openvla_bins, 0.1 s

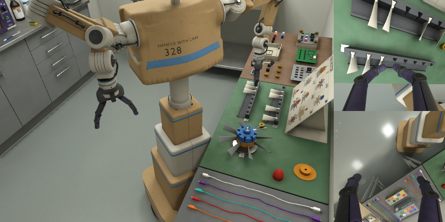R -182 27 1003, 8 77 63, 90 -32 28, 126, tips 0 -74 146, 0 74 147. L 518 -163 1611, 3 89 45, -17 45 -88, 14, tips 0 16 146, 0 -15 146. Base. Camera 1809, -8 -77 -63

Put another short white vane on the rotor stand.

128 128 128 128 128 128 255 128 128 128 128 128 128 128 132 137 130 137 137 29 128 128 128 128 128 128 128 128 128
